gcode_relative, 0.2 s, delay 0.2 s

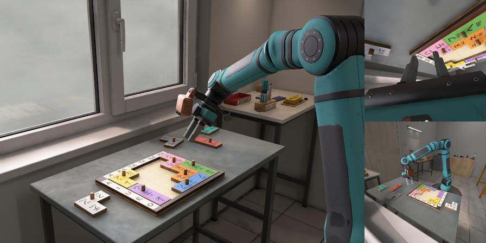R 754 -194 85, 23 49 -84, -90 44 1, 34. Camera -62 665 534, 67 -67 -31, -71 -71 1

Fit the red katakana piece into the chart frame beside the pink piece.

G91 G1 X7.3 Y-47.0 Z-4.2 A0.1 B0.3 C-7.2 S33.5
